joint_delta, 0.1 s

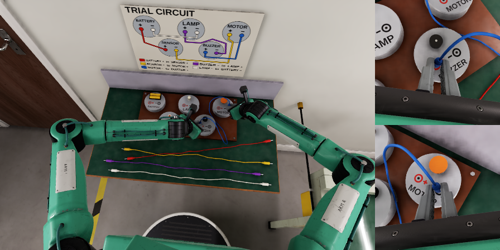R joints 77 41 -98 88 70 -34 16, 732 -155 68, 50 42 -76, 64 -77 0, 11. L joints 75 28 -99 102 42 -48 51, 628 -14 67, 49 -41 -77, -65 -76 -1, 11. Torso joints 580. Camera 167 -13 1047, 42 5 -91, 10 -100 -1

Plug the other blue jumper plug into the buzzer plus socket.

R494498500495497504499489 L495498499494497504499489
